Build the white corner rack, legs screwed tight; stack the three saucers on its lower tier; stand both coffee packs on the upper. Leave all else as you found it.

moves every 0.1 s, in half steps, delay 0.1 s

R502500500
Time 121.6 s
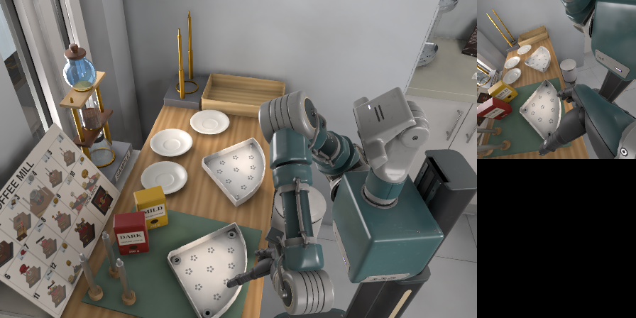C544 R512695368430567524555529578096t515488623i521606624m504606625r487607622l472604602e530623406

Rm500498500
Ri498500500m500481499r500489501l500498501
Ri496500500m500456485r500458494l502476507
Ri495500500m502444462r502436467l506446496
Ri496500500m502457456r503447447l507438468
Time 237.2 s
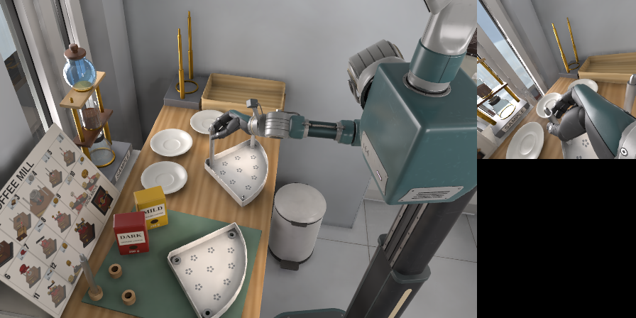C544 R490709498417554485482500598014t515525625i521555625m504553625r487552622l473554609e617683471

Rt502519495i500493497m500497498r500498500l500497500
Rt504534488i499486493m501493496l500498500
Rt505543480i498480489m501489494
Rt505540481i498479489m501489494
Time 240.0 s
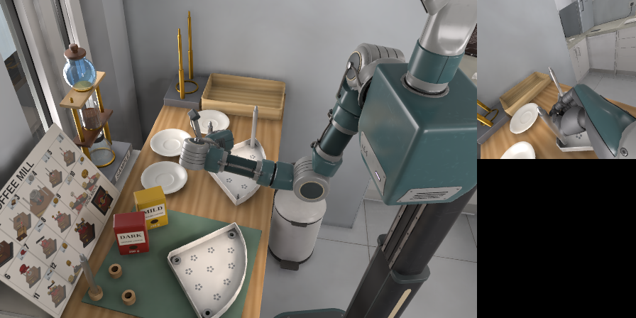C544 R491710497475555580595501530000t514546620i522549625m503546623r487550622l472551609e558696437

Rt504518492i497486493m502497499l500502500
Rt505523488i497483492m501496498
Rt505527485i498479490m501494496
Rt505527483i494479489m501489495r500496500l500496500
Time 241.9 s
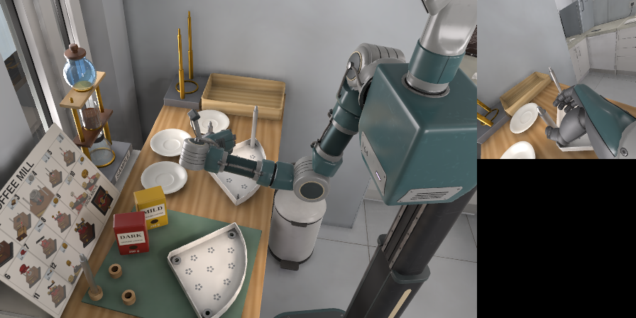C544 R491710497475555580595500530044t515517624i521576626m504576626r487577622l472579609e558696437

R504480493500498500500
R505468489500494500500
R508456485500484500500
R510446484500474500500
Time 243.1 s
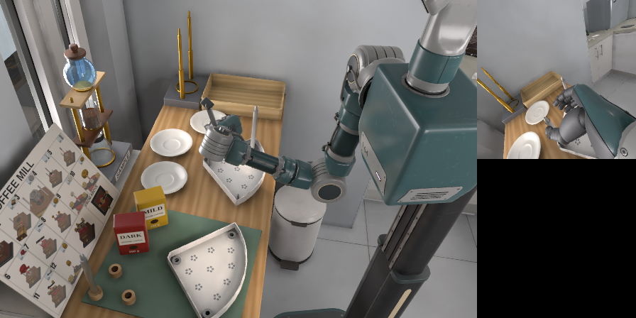C544 R493695492455554571584500554044t515517624i521576626m504576626r487577622l472579609e569698438

hold
R505498497
hold
R505498497
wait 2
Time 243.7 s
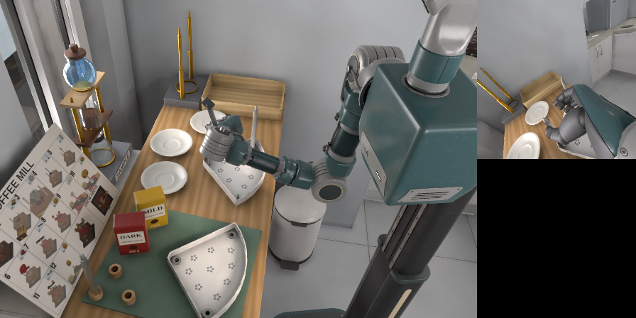C544 R493695492455554571584500554044t515517624i521576626m504576626r487577622l472579609e570698438

R500498500500498500500t500501500i500498500m500499500r500499500l500499500
R495500511500492500500r500496500l500496500
R491502527500486500500t501510499i500494499m500497499e511500532
R486504538500482500500t500502500i500498500m500497500r500498500
R485506542500480500500t500507499i500495499m500497499
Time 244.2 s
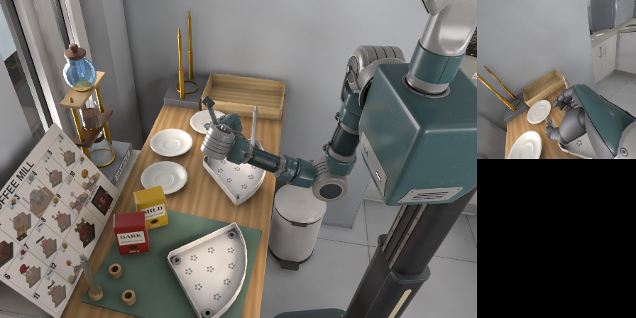C544 R491695495451555568581500559037t516522624i521572625m504575625r487573622l472575609e572698443

R487516536500480500500t499498500i500501500m500499500
R491528529500484500500
R494540515
R499544506
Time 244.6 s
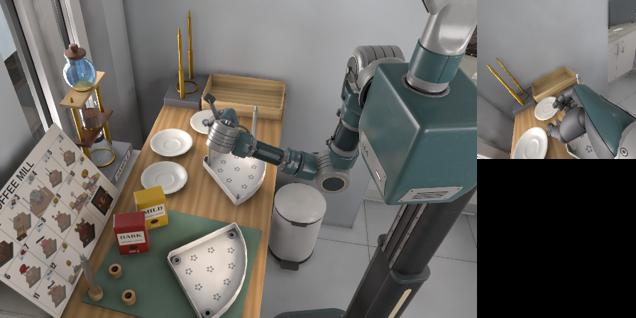C544 R488699501443555562574500568035t515522624i521571625m504573625r487573622l472575609e575698447

R502544499e513500507
R503538497e513498520
R502522499
R502510499500498500500
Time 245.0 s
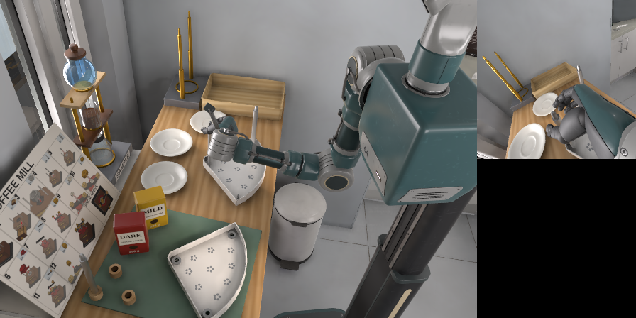C544 R487707502443554561573500568036t515521624i521572625m504573625r487573622l472575609e577698449

hold
hold
hold
hold
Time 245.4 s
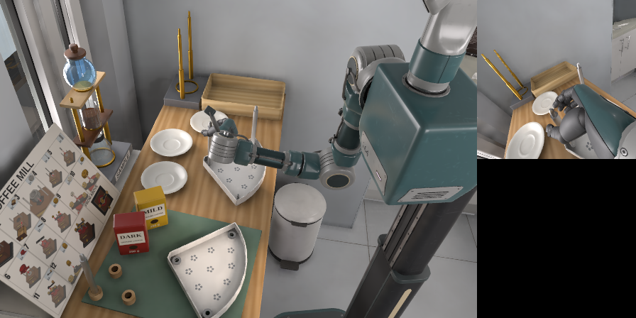C544 R487709502442555561572500569036t515521624i521572625m504573625r487573622l472575609e577698449

hold
R500498500
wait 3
R500498494t500502500i500498500m500498500r500497500l500497500
R497498489t500504500i500496500m500496500r500494500l500494500
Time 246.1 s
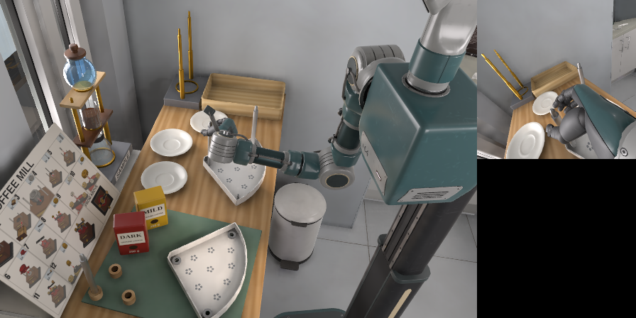C544 R487709503442555561572500569036t515521624i521572625m504573625r487573622l472575609e577698450

R496498491i500496500m500496500
Rt500504500i500496500m500496500r500494500l500495500
Rt500503500i500496500m500496500r500494500l500495500
Rt500503500i500496500m500496500r500494500l500495500
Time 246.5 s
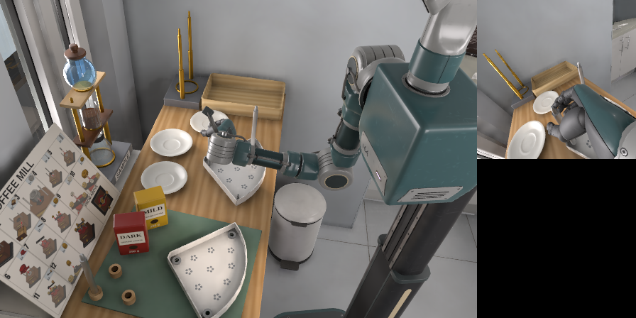C544 R486709501442555561572500569027t515525624i521567625m504568625r487566622l472568609e576698449

Rt500503500i500495500m500496500r500494500l501495500
Rt500504500i500495500m500496500r500494500l501495500
Ri500495500m500496500r500494500l500495500
Rt500504500i500495500m500496500r500494500l500495500
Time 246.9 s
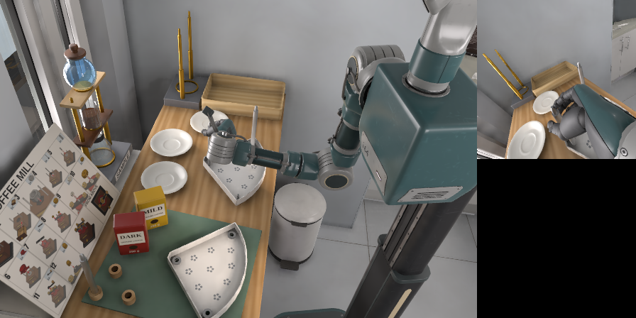C544 R486709501442555561572500569018t515529624i521562625m504563625r487559622l473562609e576698449

Rt500504500i500495500m500495500r500494500l500495500
Rt500504500i500495500m500495500r500499499l500495500
Rt500504500i500495500m500495500l500495500
Rt500499500i500495500m500495500
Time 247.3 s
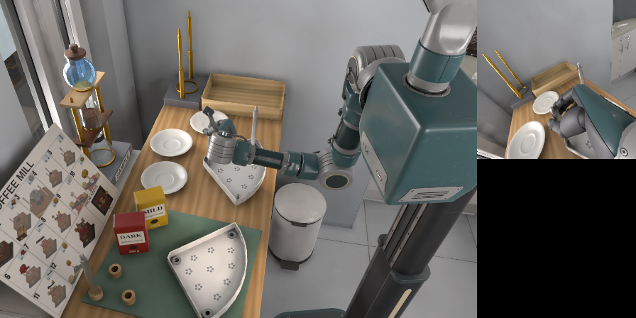C544 R487709502442555561572500569009t515533624i521556625m504558625r487556622l472556609e576698449

Ri500495500m500495500
Rt500507498i500496498m500499499l500498500
R505500497500502500500t502524492i499490495m500495497r501497499
R505502495500504500500t504537483i499484491m501491495r501495498
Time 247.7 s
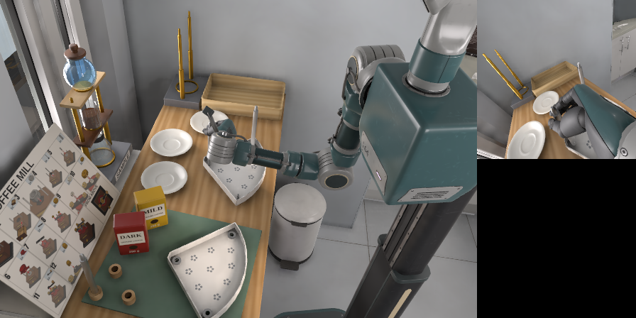C544 R486709502442555561572500569003t515534624i521550625m504555626r487557622l472553609e576698449

R508504494500506500500t505537480i499484491m501489494r501494498
R510508494500508500500i499484492m501487494r501493497l500499500
R510508492500514500500t504534481m500488493
R510508492498522501500r501492497
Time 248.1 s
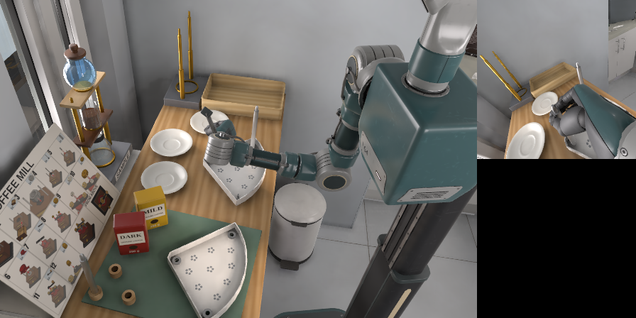C544 R486709501445554564575499566000t517539623i521549623m505555625r487557621l472552609e575698448

R508510492498526501500m500488493r501493497
R503504495500526502500t503534482i498483492m500491496l501499500
R503504495500526500500t505534481i497483491r501495498
R503504495498526501500i498482491
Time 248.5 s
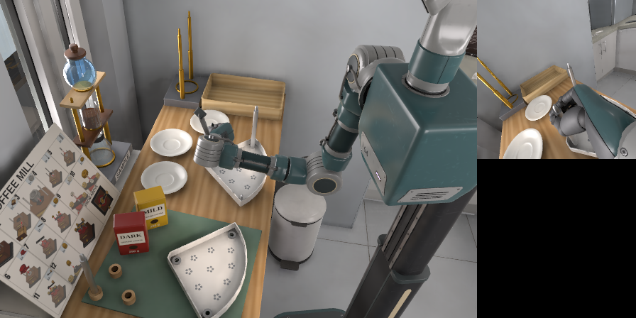C544 R487709501456554572585499552000t515541622i521549624m504551623r487558622l472551609e568697444

R503504495498528501500t506534481i498480490m501492496l500498500
R502504492498528501500m501492496
R502502492500526500500i498480489
R502502492500524502500i498479489m500492496
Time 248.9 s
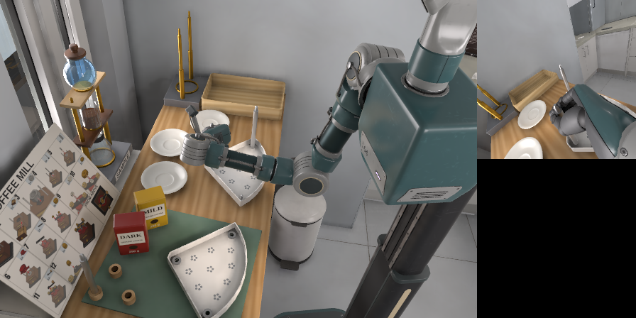C544 R487709502472554579594499534000t515542622i521549625m504550624r488559622l472549609e556695441

R502502492500516502500
hold
hold
Ri498478488
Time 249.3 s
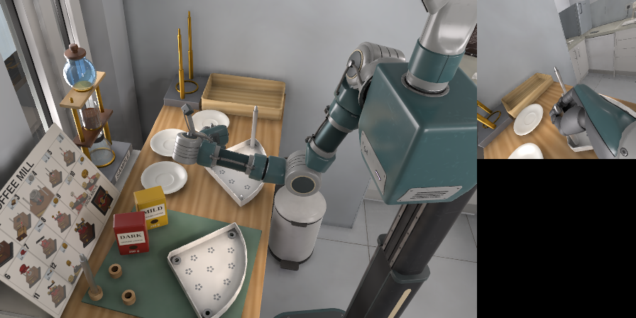C544 R487709502478554581596499527000t514543622i521549625m503550624r488559622l472549609e553694440

R502498499500500500500
hold
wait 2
R502498499500500500500t507532482
Rm502492496
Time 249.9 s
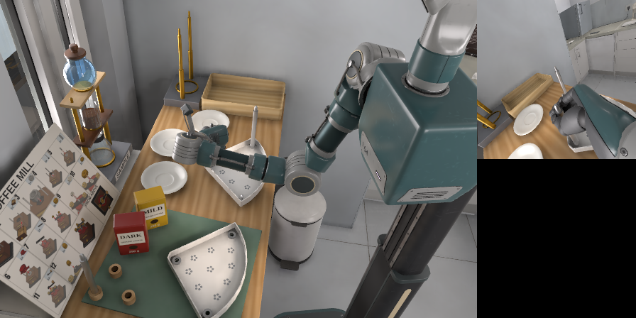C544 R487709502478554581596499527000t514543622i521549625m503549624r488559622l472549609e553694440

hold
Rt507531482
Rt506529483i498480489m499494496
R503500497500500502500t502514493i500491496m499497498r500497499
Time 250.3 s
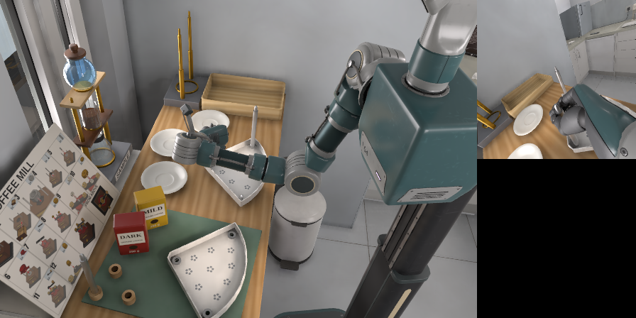C544 R487709502478554581596498527000t515543622i521549625m506548623r488559622l472549609e553694440

R504502493499500504500t499498499i501502501m499501500r500501500
R504502491t499496499i501504501m500502501l500501500
R504502493t498496499i500505501m500503500r500502500l500502500
Rt498497500i500504500m500503500r500502500l500503500
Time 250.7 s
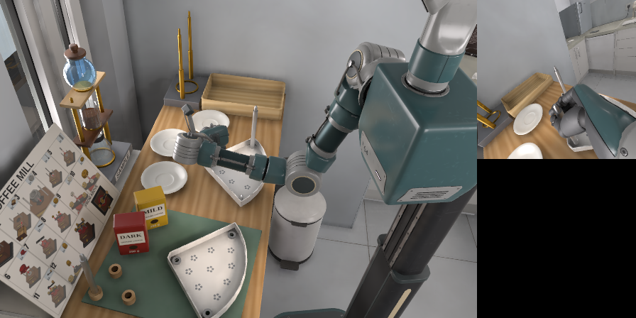C544 R487710501477554581596500527000t514540621i522552626m505550624r488560622l473549609e553694440

Rt499497500i500504500m500503499r500503500l500504500
Rt500490502i499512500m501511500r500508500l499513500
Rt501484502i499516500m501519500r500510500l500517500
Rt501480502i499519500m500524500r500515500l500522500
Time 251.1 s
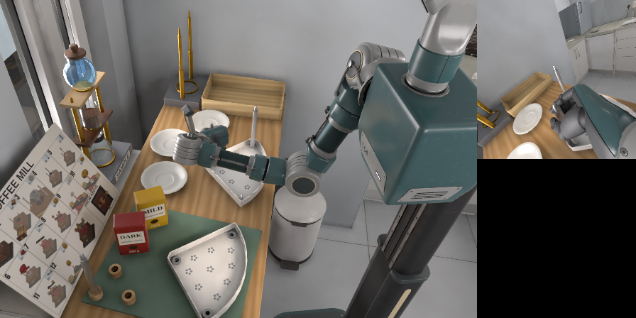C544 R487710501477554581596500527011t513533622i522560626m505558624r487566622l472557609e553694439

Ri499514500m499516501l500516500
Rt501493501m499507501r500506499l500511500
Rm499500501r500500499
Rt501501501i500500499
